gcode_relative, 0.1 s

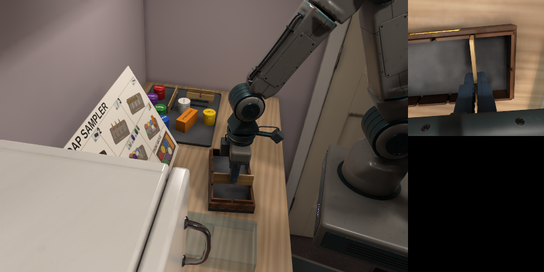R 402 152 924, 1 0 -100, -33 94 0, 3. Camera 286 813 1521, 24 -78 -58, -94 -34 7

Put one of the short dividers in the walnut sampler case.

G91 G1 X0.3 Y0.3 Z-2.7 A0.0 B0.5 C0.0 S0.0
